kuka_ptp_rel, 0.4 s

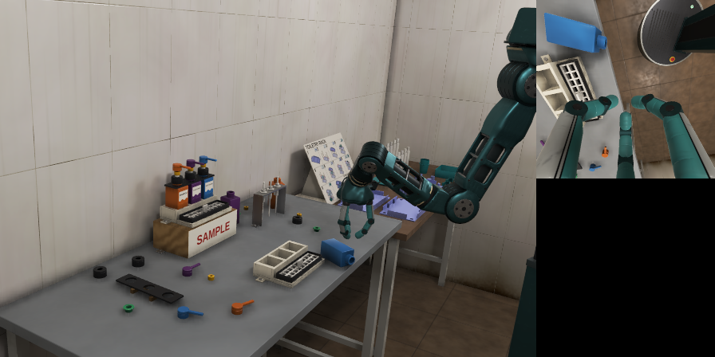R joints -57 15 108 -41 -107 -122, 344 280 157, 0 0 -100, -94 33 0, 22, tips 0 -22 153, 16 9 152, -15 9 152. Torso joints 811. Base. Camera -630 1333 702, 76 -59 -28, -60 -80 6

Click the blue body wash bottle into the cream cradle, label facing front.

PTP_REL {A1 10.71, A2 -0.52, A3 -11.08, A4 -1.94, A5 -3.47, A6 22.42}
GRIP(45.1)
SET_thumb({thumb_x 0.0, thumb_y -1.3, thumb_z -0.4})
SET_index({index_x 0.6, index_y 0.3, index_z -0.2})
SET_middle({middle_x -1.8, middle_y 1.2, middle_z -0.3})
